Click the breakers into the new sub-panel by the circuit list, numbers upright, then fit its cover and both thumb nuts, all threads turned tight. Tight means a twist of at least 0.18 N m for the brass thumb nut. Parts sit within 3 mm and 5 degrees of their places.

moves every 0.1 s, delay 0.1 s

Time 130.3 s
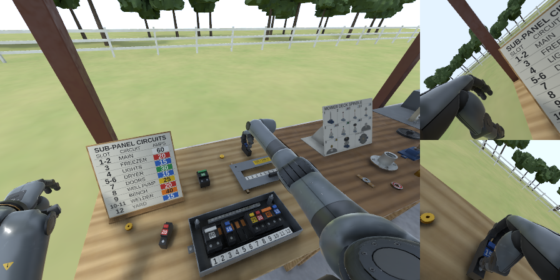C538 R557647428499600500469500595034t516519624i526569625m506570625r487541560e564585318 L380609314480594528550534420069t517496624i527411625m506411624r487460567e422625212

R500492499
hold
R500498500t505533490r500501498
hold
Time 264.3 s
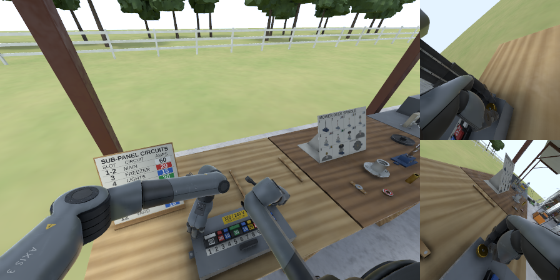C538 R570658340502600500586498551000t513551618i524555625m506555623r486543556e572625242 L488659316500600500538500593015t518469623i525438624m506437624r486458556e435578290

Rm500473484 L502500499500512499500
hold
hold
L502500498501504500500
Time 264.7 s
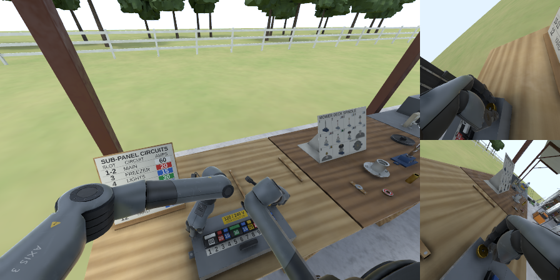C538 R570658340502600500586498551000t513551618i524555625m506555624r486543556e573625242 L488659316500600499550501587015t518469623i525438624m506437625r486458556e437577290

L502500498501508500500
L502500498500512499500
L502500498500515499500
L502500498500516499500
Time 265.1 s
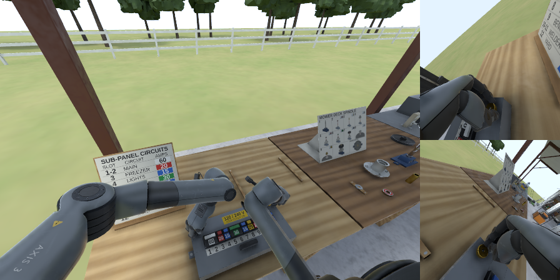C538 R569658340501600500586498551000t513551618i524555625m506555624r486543556e573625242 L488659316500600500560500580015t519469623i525438624m506437625r486458556e438576290

L502500498500517500500t503453471m500527484
L502500498501517500500
L502500498501515499500
L502500497500510499500
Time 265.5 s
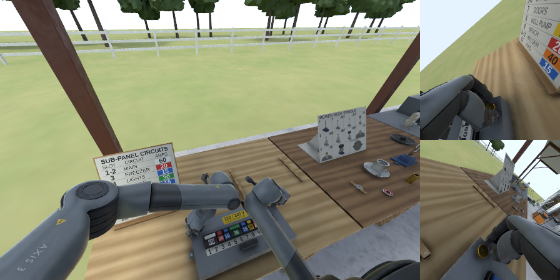C538 R569658340501600500586499551000t513551618i524554625m506555624r486543556e573625242 L488659316499600500577501563014t519468623i525439624m506437625r486458556e440575291

hold
hold
L502499497501500499500t500464482i499518492m500521489
L502498497501498499500t499486496i500506498m500508497
